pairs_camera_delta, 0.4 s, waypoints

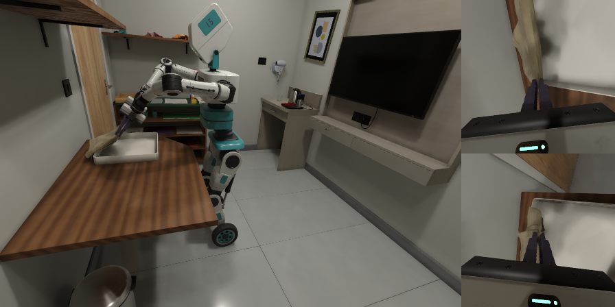R -696 -202 1386, -64 76 15, 71 50 50, 7. L -634 -113 1205, -64 75 15, 71 50 50, 6. Base. Camera 611, 7 -90 -42

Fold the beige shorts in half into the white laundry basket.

R: position x=+34 y=+26 z=+24 rotation rx=+0.2 ry=+0.2 rz=-0.6 grip=-2 | L: position x=+35 y=+26 z=+25 rotation rx=-0.1 ry=+0.3 rz=-0.7 grip=-2
